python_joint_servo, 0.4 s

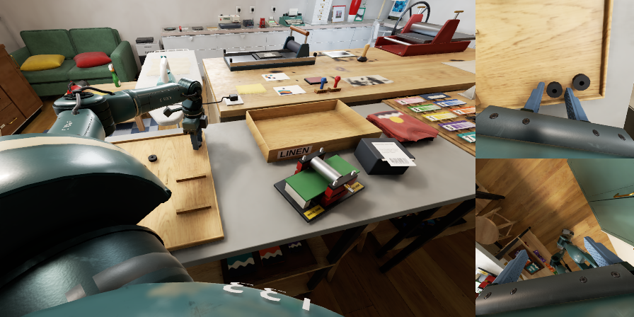R joints 128 83 -103 122 -72 109 -80, 319 -362 1094, -2 0 -100, -85 -53 1, 110. L joints 63 71 -70 66 -96 82 117, 446 570 863, -2 0 -100, 84 54 -1, 40. Torso joints 395. Base. Head 41 42. Camera 92 55 1329, 56 49 -67, 66 -75 0
right.servo_j([2.230, 1.450, -1.792, 2.135, -1.257, 1.905, -1.398])
right.gripper.move(0.110)
left.servo_j([1.091, 1.242, -1.225, 1.151, -1.670, 1.424, 2.036])
left.gripper.move(0.040)
torso.move(0.395)
base.move(0.000, 0.000, 0.000)
head.move(0.721, 0.735)

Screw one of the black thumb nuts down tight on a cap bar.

left.servo_j([1.090, 1.243, -1.225, 1.151, -1.670, 1.422, 2.035])
left.gripper.move(0.010)
